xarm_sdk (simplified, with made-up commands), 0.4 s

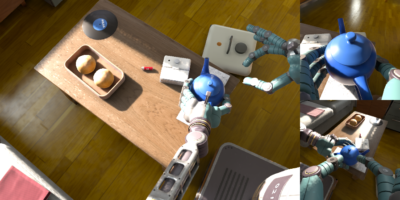R 370 -403 785, 75 27 -60, 35 -94 2, 45, tips 0 -38 232, 37 164 206, 0 35 235, -37 164 206. L 490 -350 555, 14 -81 -57, -99 -17 0, 147, tips 0 90 231, 37 -80 234, 0 -85 234, -37 -74 234. Camera 459 158 1727, 20 -29 -93, -89 -44 -5
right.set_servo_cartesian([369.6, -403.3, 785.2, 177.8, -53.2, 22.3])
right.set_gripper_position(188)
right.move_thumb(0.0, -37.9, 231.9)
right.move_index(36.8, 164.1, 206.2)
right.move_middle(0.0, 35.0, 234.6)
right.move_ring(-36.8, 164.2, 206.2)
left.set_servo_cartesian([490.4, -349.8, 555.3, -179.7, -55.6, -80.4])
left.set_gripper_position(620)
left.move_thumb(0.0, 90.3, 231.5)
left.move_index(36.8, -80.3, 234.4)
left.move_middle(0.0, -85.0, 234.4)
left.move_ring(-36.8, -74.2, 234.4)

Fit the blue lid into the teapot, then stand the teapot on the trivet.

right.set_servo_cartesian([369.4, -403.7, 785.4, 177.8, -53.2, 22.4])
right.set_gripper_position(191)
right.move_thumb(0.0, -38.0, 231.8)
right.move_index(36.9, 163.8, 206.1)
right.move_middle(0.0, 35.6, 234.5)
right.move_ring(-36.9, 163.8, 206.1)
left.set_servo_cartesian([490.2, -349.8, 555.4, -179.8, -55.3, -80.2])
left.set_gripper_position(629)
left.move_thumb(0.0, 91.4, 231.5)
left.move_index(36.9, -81.4, 234.4)
left.move_middle(0.0, -86.1, 234.4)
left.move_ring(-36.9, -75.2, 234.5)
